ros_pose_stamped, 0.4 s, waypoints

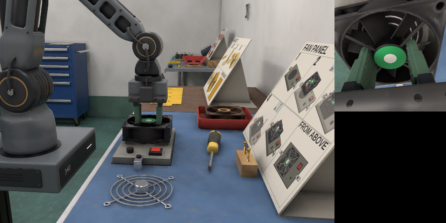R 389 3 66, 0 0 -100, 100 1 0, 43. Base. Camera 503 -768 288, -8 97 -25, 100 9 1
pose: {position: {x: 0.3894, y: 0.0025, z: 0.0665}, orientation: {x: -0.703, y: -0.711, z: 0.001, w: 0.002}}
gripper: {position: 0.0432}
base: {forward: 0.0000, left: 0.0000, turn_left: 0.000}

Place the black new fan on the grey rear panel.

pose: {position: {x: 0.3888, y: 0.0015, z: 0.0639}, orientation: {x: -0.703, y: -0.711, z: 0.001, w: 0.002}}
gripper: {position: 0.0333}
